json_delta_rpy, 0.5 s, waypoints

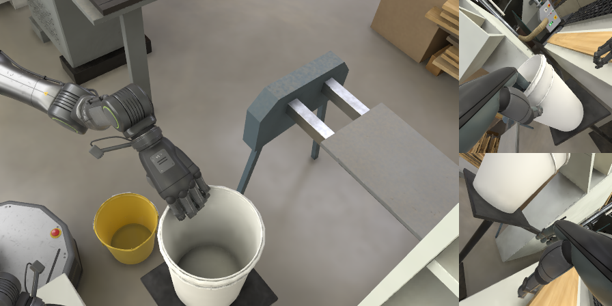R 679 -408 1068, 33 -18 -93, 94 -2 34, 114, tips 18 -13 147, 25 124 148, 5 125 149, -15 125 145, -33 123 122. L 813 -159 1258, 29 -8 -95, -64 72 -25, 2, tips 18 -43 147, 25 -63 148, 6 -63 149, -15 -65 144, -32 -74 130. Camera 916 -605 2131, -2 57 -82, 99 12 6

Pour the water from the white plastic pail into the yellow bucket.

{"left": {"position": {"x": 0.1, "y": -0.2, "z": -0.1}, "rotation": {"roll": 0.2, "pitch": -0.9, "yaw": 0.0}, "grip": 0.35, "thumb": {"thumb_x": -0.1, "thumb_y": 18.3, "thumb_z": 0.3}, "index": {"index_x": 0.7, "index_y": -21.7, "index_z": 0.2}, "middle": {"middle_x": -1.0, "middle_y": -21.8, "middle_z": -0.1}, "ring": {"ring_x": 0.0, "ring_y": -19.5, "ring_z": 0.8}, "little": {"little_x": -0.7, "little_y": -17.8, "little_z": 0.0}}}
